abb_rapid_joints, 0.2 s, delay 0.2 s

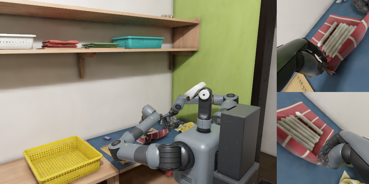R joints 118 106 -116 113 -92 55 -145, 520 -315 86, -4 -1 -100, 100 -7 -4, 0, tips 17 48 122, 25 58 124, 6 48 124, -13 47 121. L joints 73 28 -56 106 51 -88 58, 544 -107 85, -3 2 -100, -90 44 4, 0, tips 19 -51 120, 25 -66 124, 6 -47 124, -13 -53 121. Torso joints 465. Base. Camera -389 834 663, 72 -67 -20, -69 -73 -2
T_ROB_R: MoveAbsJ [118.1,105.6,-115.7,113.0,-92.3,55.0,-145.1], vmax, fine, tool0;
T_ROB_R: g_MoveTo 0.0;
T_ROB_R: Set_thumb [17.3,48.2,121.7];
T_ROB_R: Set_index [24.5,58.3,124.0];
T_ROB_R: Set_middle [5.6,47.5,124.4];
T_ROB_R: Set_ring [-12.6,47.4,120.8];
T_ROB_L: MoveAbsJ [72.9,27.9,-56.4,106.4,50.7,-88.3,57.9], vmax, fine, tool0;
T_ROB_L: g_MoveTo 0.0;
T_ROB_L: Set_thumb [19.4,-51.4,119.9];
T_ROB_L: Set_index [25.2,-65.7,123.6];
T_ROB_L: Set_middle [5.6,-46.9,124.0];
T_ROB_L: Set_ring [-13.1,-53.3,120.8];
Set_torso [464.9];
Set_base [0.0,0.0,0.0];

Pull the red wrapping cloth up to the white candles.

T_ROB_R: MoveAbsJ [116.6,112.5,-115.5,121.6,-98.4,53.8,-141.3], vmax, fine, tool0;
T_ROB_R: Set_thumb [21.5,73.6,107.2];
T_ROB_R: Set_index [23.7,43.5,118.3];
T_ROB_R: Set_middle [5.6,38.5,119.3];
T_ROB_R: Set_ring [-12.7,47.4,120.8];
T_ROB_L: MoveAbsJ [68.3,30.8,-57.7,114.8,47.5,-86.3,57.7], vmax, fine, tool0;
T_ROB_L: Set_thumb [21.4,-71.7,107.6];
T_ROB_L: Set_index [24.2,-53.6,119.8];
T_ROB_L: Set_middle [5.6,-38.1,118.8];
T_ROB_L: Set_ring [-13.0,-53.4,120.8];
